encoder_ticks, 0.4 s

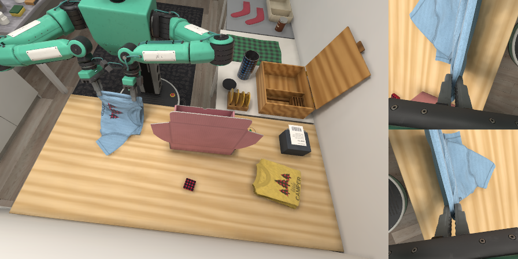R joints 92 28 -77 129 -105 94 11, 478 -28 161, 38 16 -91, 92 -7 38, 7. L joints 115 42 -101 133 85 -82 0, 483 139 159, 37 0 -93, -93 0 -37, 7. Torso joints 513. Base. Camera 991 431 888, -46 1 -89, -10 99 7
3095,2372,1167,3512,853,3114,2168,7,3360,2531,897,3560,3013,1120,2053,7,513,0,0,2048

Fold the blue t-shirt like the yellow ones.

3146,2361,1217,3503,931,3150,2174,8,3408,2535,949,3551,3098,1080,2034,8,513,0,0,2048
